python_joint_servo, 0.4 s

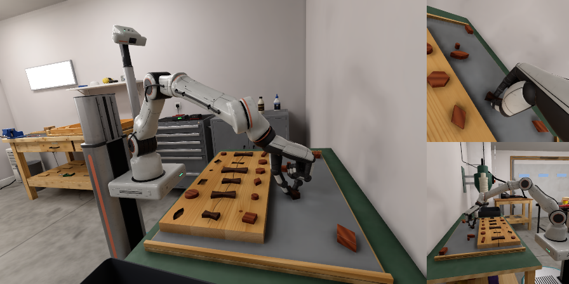R joints 29 38 73 25 62 -94, 748 -225 40, 5 3 -100, 89 45 5, 0, tips 21 52 176, 23 81 177, 9 62 94, -14 58 83, -30 58 75. Torso joints 394. Base. Camera 727 -876 369, -31 92 -25, 95 29 -10
arm.servo_j([0.502, 0.659, 1.267, 0.443, 1.081, -1.634])
arm.gripper.move(0.000)
arm.move_thumb(0.021, 0.052, 0.176)
arm.move_index(0.023, 0.081, 0.177)
arm.move_middle(0.009, 0.062, 0.094)
arm.move_ring(-0.014, 0.058, 0.083)
arm.move_little(-0.030, 0.058, 0.075)
torso.move(0.394)
base.move(0.000, 0.000, 0.000)

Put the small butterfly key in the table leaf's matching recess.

arm.servo_j([0.502, 0.642, 1.253, 0.419, 1.108, -1.617])
arm.move_thumb(0.022, 0.062, 0.173)
arm.move_index(0.024, 0.073, 0.174)
arm.move_middle(0.009, 0.064, 0.089)
arm.move_ring(-0.014, 0.060, 0.080)
arm.move_little(-0.030, 0.059, 0.072)
